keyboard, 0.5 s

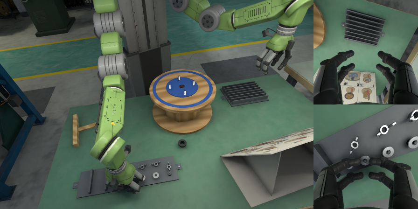R -167 647 264, 0 100 0, 98 0 -21, 16, tips 18 -17 130, 18 15 130, -18 14 129, -18 -13 129. L 454 450 665, -1 100 1, 94 0 34, 55, tips 18 36 147, 18 -36 147, -18 -36 147, -18 36 147. Base. Camera 660, -6 68 73, 100 9 0

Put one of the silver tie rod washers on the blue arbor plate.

R> d16 r53 w20 x16 thumb 0 6 -2 index 0 -6 -2 middle 0 -7 -2 ring 0 6 -2
